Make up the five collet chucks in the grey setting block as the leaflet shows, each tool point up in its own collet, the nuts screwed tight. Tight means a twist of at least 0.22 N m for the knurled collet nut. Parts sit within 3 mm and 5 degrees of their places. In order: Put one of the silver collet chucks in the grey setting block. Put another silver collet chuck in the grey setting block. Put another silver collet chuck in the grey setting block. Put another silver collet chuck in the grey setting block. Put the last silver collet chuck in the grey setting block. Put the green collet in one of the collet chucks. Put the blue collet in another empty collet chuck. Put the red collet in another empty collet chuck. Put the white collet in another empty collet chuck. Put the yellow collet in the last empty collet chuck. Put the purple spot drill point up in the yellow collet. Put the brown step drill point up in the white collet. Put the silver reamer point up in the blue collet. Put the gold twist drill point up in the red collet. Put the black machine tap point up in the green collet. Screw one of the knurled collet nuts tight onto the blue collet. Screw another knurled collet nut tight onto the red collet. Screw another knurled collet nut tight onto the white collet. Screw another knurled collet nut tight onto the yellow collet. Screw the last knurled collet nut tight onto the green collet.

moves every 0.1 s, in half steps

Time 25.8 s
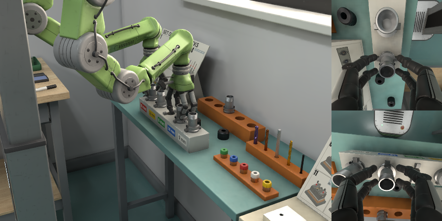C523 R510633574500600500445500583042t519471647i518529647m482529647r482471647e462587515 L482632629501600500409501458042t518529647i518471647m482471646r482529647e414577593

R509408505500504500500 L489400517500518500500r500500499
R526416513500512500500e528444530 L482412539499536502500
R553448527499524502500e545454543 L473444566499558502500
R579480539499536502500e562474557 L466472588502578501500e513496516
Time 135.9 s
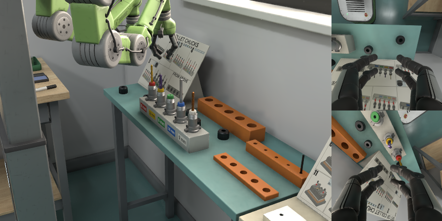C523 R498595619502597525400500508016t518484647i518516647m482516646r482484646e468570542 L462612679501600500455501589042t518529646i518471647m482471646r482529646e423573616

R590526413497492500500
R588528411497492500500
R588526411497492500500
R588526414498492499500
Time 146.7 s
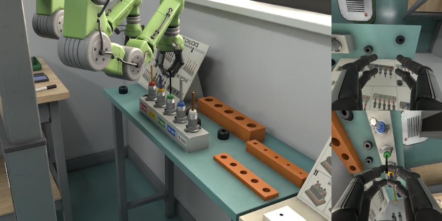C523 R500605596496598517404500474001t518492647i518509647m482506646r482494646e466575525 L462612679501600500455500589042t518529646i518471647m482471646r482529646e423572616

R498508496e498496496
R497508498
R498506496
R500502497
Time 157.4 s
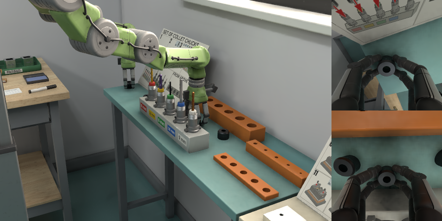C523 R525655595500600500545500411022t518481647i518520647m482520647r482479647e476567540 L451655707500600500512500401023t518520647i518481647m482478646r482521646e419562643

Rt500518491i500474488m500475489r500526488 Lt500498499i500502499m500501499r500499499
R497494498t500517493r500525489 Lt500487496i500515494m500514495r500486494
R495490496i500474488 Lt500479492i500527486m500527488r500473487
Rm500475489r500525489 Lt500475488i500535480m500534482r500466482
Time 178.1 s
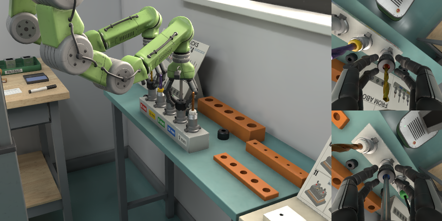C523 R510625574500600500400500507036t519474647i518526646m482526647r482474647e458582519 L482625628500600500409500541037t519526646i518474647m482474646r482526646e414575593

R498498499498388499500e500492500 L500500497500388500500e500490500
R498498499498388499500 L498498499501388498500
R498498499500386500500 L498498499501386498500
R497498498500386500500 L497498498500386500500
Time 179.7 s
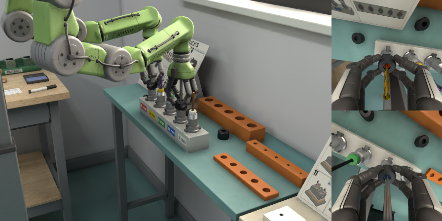C523 R510625574500600500582500442019t519484646i518519646m482518646r482482646e457573518 L482625628500600500556500417025t519521647i518480647m482481646r482519647e413564593

Rt499523488i500466482r500534482 Lt500483494i500525490m500521491r500478490
R498496499501508498500m500467482r500533482 Lt500482492i500526488m500524489r500475488
R498496499501546498500 Lt500483493m500523490r500476489
R498496499500588500500t499522489 L498498499501508498500i500524489
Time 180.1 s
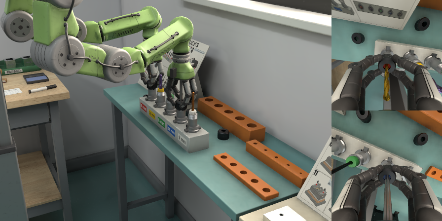C523 R510625574500600500573500432017t519485645i518519646m482517646r482483646e457574518 L482625628500600500556500417019t519518646i518483646m482483645r482518646e413564593

R498498499500610500500 L498498499500546500500r500477490
R498498499500614500500 L498498499500588500500
R498498499500614500500 L498498499500608500500t499481492i500528487m500525489r500474488
R497498498500612500500 L497500498500612500500t499479490i500531484m500528486r500470485
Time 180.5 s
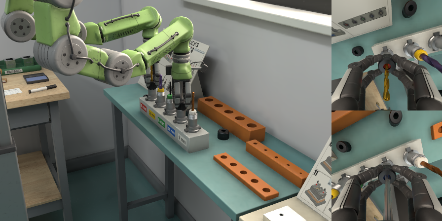C523 R510625574500600500500500400017t520485645i518519646m482517646r482483646e457577518 L482625628500600500507500400019t519518646i518483646m482483645r482518646e413566593

R497498498500612500500e503506502 L497500498500614500500t499477489i500534482m500531484r500467483e504524501
R497498498500614500500 L497500498500614500500
R497498498500614500500 L497500498502614501500
R497498498500612500500 L497500498502614501500
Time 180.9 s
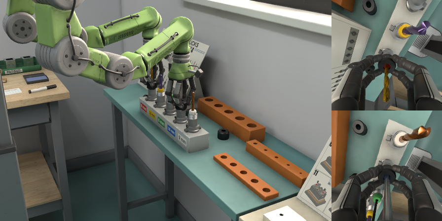C523 R510625573500600500433500426017t520485645i518518646m482517646r482483646e458579519 L482625628500600500438500422019t519518646i518483646m482483645r482517646e413571593

R497498498500612500500 L497500498500612500500
R497498500500614500500 L497500498499612502500
R497498500500614500500m500469483 L497500498500614500500
R496498499500612500500e505504504 L497500498502614501500e506522502
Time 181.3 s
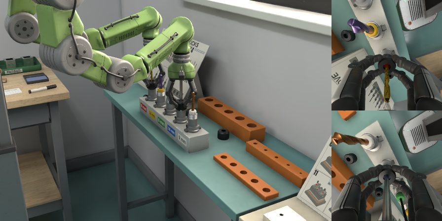C523 R510625573500600500401500510017t520485645i518518646m482516645r482483646e458582519 L482625628501600500400501504019t519518645i518483646m482483645r482517646e414574593

R496498499500612500500 L497500498502612501500
R496498499501614498500 L497500498502612501500
R497498500501614498500 L496500499500614500500
R497498500502612501500 L496500499500614500500
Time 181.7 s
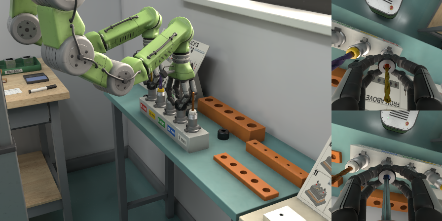C523 R510626573501600500441501581017t520485645i518518646m482516645r482483646e458584519 L482625628501600500436500577018t519518645i518483646m482483645r482517646e414578593

R497498500502612501500 L496500499502612501500
R497498500500614500500 L497500500502612501500
R497498500500614500500e503502505 L497500500502614501500e509520505
R497498500500614500500 L496500499500614500500
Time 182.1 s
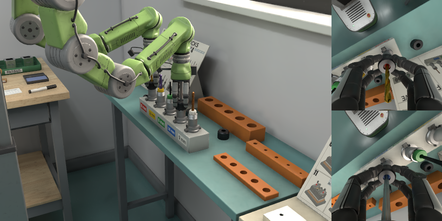C523 R510626573500600500521500598017t520485645i518518646m482516645r482483646e459586520 L482625628500600500514500599019t519518645i518483646m482483645r482517646e415581594

R497498500501612498500 L496500499500612500500r501469484
R497498500501612498500 L497500500502612501500
R497498500502612501500 L497500500502614501500
R497498500502604501500 L497500500500614500500
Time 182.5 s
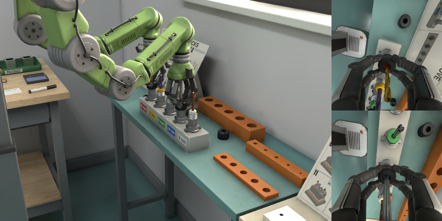C523 R510626573500600500586500551017t520485645i518518646m482516645r482483646e459588520 L482625628500600500583500556019t519518646i518483646m482483645r482517646e416584594

R497498500500566500500 L497500500500612500500
R497498500500526500500i501466482m501469484r501533483 L497500500500604500500
Ri501466482m501469484r501533483 L497500500500566500500
Ri501467483m501469484r501533483 L497500500501524498500
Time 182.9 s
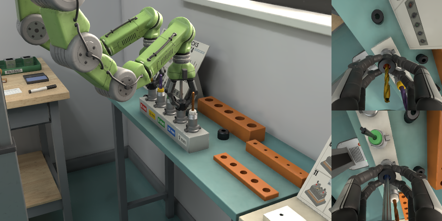C523 R510626573500600500598500522017t520485645i518518646m482516645r482483646e460589521 L482625628500600500599500489018t519518646i518483646m482483645r482517646e417586595

Ri501467482m501469483r501533482 L498500499501504498500
Ri501467482m501469483r501533482
Rt499516493i501474488m501476489r501525488 Lt499483493i501527487m501524489r501476489
Rt499506498i500491497m500491497r500509497 L497498500t500494498i500510497m500509497r500491497
Rt500499500i500501500m500501500r500499500 Lt500501500i500499500m500499500r500501500
Rt500499500m500501500r500499500 Lt500501500
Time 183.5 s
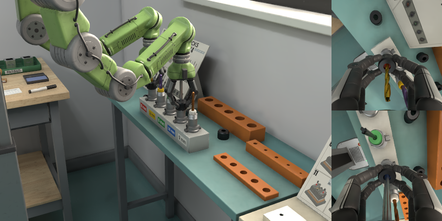C523 R510626573500600500597500522021t520484646i518521646m482518646r482481646e460589521 L482625628500600501599500488022t519520646i518482646m482482646r482519646e416586594

Rt500498500i500501500m500501500r500499500 Lt500501500i500499500m500498500r500501500
Rt500498500i500501500m500502500r500499500 Lt500502500i500498500m500498500r500501500
Rt499493500i500505500m500505500r500495500 Lt500505500i500494500m500495500r500505500
Rt499491500i500507500m500507500r500493500 L498500499t499506500i500492500m500494500r500506500
Rt499494500m500507500r500493500 Lt499503500i500494500m500495501r500506500
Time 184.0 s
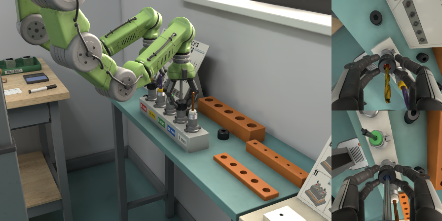C523 R510626574500600500597500523035t519475646i518526646m482524646r482475646e460589521 L482626628500600501599500488035t519526646i518475646m482476646r482524646e416586594

Ri500501500m500504500r500497500 Li500497500r500503500
Rm500501500
Rr500501500
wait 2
R498498499501492498500 L498498499500492500500
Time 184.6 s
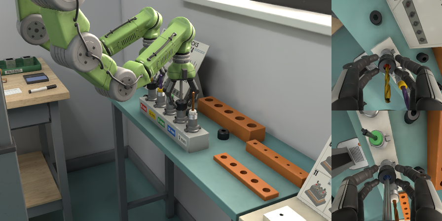C523 R510626574500600500597500523036t519474646i518526646m482527646r482474646e460589521 L482626628500600501599500488036t518526646i518474646m482474647r482526646e416586594

R498498499501454498500 L498498499500454500500
R497498498498412499500 L497498498500412500500
R497500498498392499500 L497498498498392499500
R498498499500388500500 L498498499500388500500
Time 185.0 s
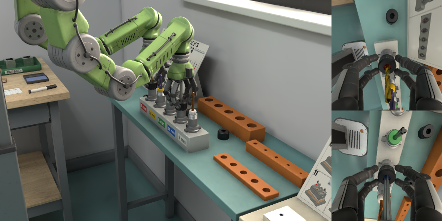C523 R510625574501600500572499570036t519474646i518526646m482527646r482474646e459588520 L482626628500600500591500540036t518526646i518474646m482474647r482526646e416584594

R500498497500388500500 L498498499500386500500
R500498497500388500500 L500498497500386500500
R497500498500388500500 L500498497500388500500
R498498499500386500500 L500498497501388498500
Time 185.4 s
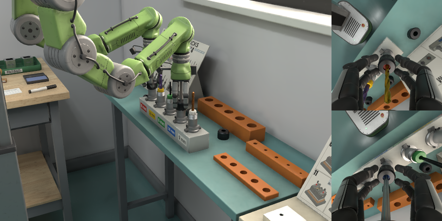C523 R510625574500600500497500600036t519474646i518526646m482527646r482474646e459586520 L482625628500600500531500595036t518526646i518474646m482474647r482526646e415580594

R498498499498388499500e503492502 L498498499501388498500e498490499
R500498497498388499500 L498498499500388500500
R497500498500388500500 L498500499498386499500
R497500498500388500500 L498498499498386499500
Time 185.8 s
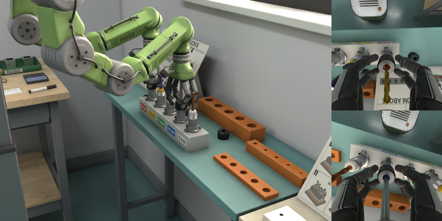C523 R510626574500600500424500565036t519474646i518526646m482527646r482474646e458584519 L482626628500600500450500587036t518526646i518474646m482474647r482526646e414577593

R498498499500388500500 L498498499500386500500
R498498499500386500500 L497498498500388500500
R500498497500386500500e499492502 L500498497501388498500e500488500
R500498497500388500500 L498498499500388500500
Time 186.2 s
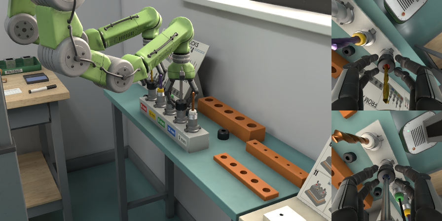C523 R510626574500600500401500487036t519474646i518526646m482527646r482474646e458581519 L482625628500600500402500521036t518526646i518474646m482474647r482526646e414573593

R498498499501388498500 L498498499500386500500
R498498499501388498500 L498498499501386498500
R497498498498388499500 L497498498501388498500
R498496499498388499500t499502500i500498500m500498500r500502500 L497498498498388499500t500498500i500502500m500503500r500498500
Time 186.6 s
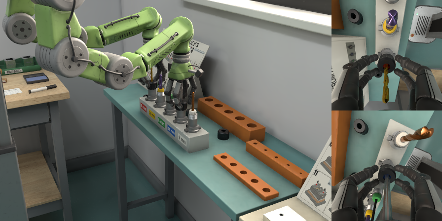C523 R510625574500600500443500418036t519474646i518526646m482527646r482474646e458579519 L482625628500600501419500442036t518526646i518474646m482474647r482526646e413569593

R497498498500388500500t499504500i500496500m500496500r500504500e503490502 L498498499498388499500t500496500i500505500m500505500r500496500e502488501
R498500499500388500500r500504500 L498498499500386500500m500505500
R500498497500388500500t500504500i500496500m500496500r500504500 L498498499500386500500t500496500i500505500m500505500r500496500
R498498499500394500500t500504500i500496500m500496500r500504500 L500498497501396498500t500496500i500505500m500505500r500496500e500496500
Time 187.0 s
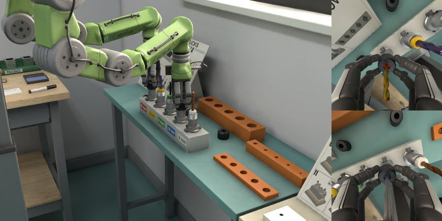C523 R510625574500600500522499403028t518479646i518522646m482523646r482478646e457576518 L482625628500600500489500401028t518522646i518478646m482479647r482523646e413566593

R498498499500434500500i500496500m500496500r500504500 L498498499501434498500t500501500i500499500m500505500r500496500
R498498499500476500500t500504500i500501500m500496500r500504500 L497498498500474500500i500498500m500502500r500496500
Rt500499500i500499500m500499500r500501500e498474496 Lt500499500i500502500r500499500
Rt500508497i500485495m500487495r500514495 Lt500488497i500516495m500515494r500487495
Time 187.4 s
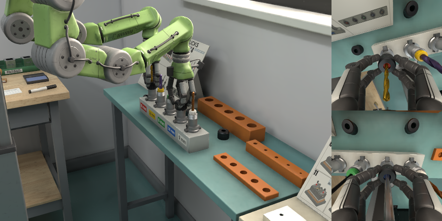C523 R510625574500600499550499413025t518482646i518522647m482520646r482480647e457574518 L482625628500600500520500402028t518523646i518478647m482481647r482519646e413566593

Rt500517493i500472488m500475489r500525489e498480496 Lt500481493i500526489m500525488r500477490
Ri500474489e497484498 Lt500482493i500525489m500526488r500477490
Rt500515494m500478491
Lm500524489
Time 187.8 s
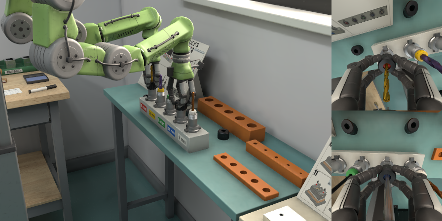C523 R510625574500600500550500413019t519484646i518519646m482518645r482482646e457572518 L482625628500600500519500402021t519519646i518482646m482484646r482517645e413566593

hold
hold
L501496498
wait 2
L498496499t499482493i500525489m500525489r500477490
Lt499480491i500529486m500528486r500474487
Lt499477490i500532484m500531484r500471486
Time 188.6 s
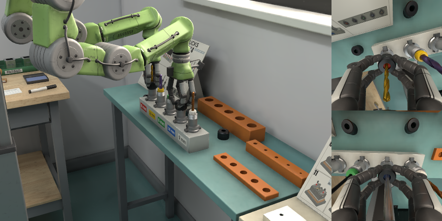C523 R510625574500600500550500413019t519484646i518519646m482517645r482482646e457572518 L482625628500600500519500402021t519519646i518482646m482484646r482517645e413566593

Lt500476489i500533483m500533483r500470485
R498498499501524498500 L498496499500524500500
R498498499501566498500 L498496499500568500500t499482492i500525489m500524489r500478490
R497498498500598500500t499515493i500474489m500477490r500524489e503506502 L498496499501600498500t499484493i500523490m500522490r500480491e503522502
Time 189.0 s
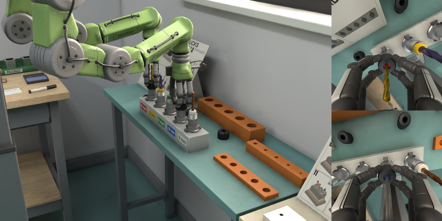C523 R510625574501600500520500402019t519484646i518519646m482517645r482482646e457573518 L482625628500600500487500401021t519519646i518482646m482484646r482517645e413567593

R498500499502608501500t499518492i500471487m500474488r500528487 L500496497501610498500t499482493i500525489m500524489r500478490
R498500499502608501500t499520490i501468484m501471485r501531484 L500498497500610500500t499480491i500529486m500528486r500474488
R497500498500610500500t499521490i501467483m501470485r501532483 L500498497500610500500t499477489i500532483m500531483r500471485
R497500498500610500500 L500498497500610500500t499476488i500533482m500532482r500470484
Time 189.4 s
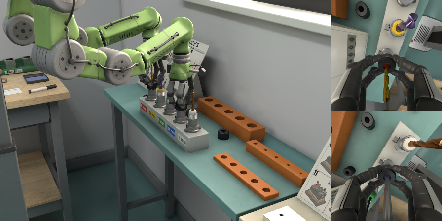C523 R510626574500600500443500418019t519484645i518519646m482517645r482483646e457575518 L482625629500600500419500442020t519519646i518482646m482484646r482516645e414571593

R497500498500610500500 L498498496502610501500
R497500498500610500500 L498498496502610501500
R497500498500608500500 L497498498500610500500
R497500498500608500500 L497498498500610500500
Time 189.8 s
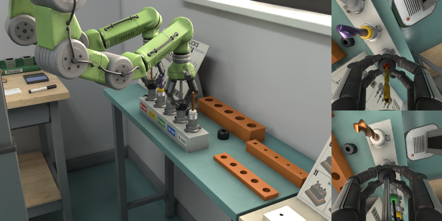C523 R510626574500600500401500484019t519484645i518519646m482516645r482483645e457579519 L482626629501600500402501519020t519518646i518482646m482484646r482516645e414574593

R497500498500610500500 L497498498500610500500
R497500498500610500500 L497498498502610501500
R497500498502608501500 L497498498502610501500
R497500498502608501500 L497498498502610501500
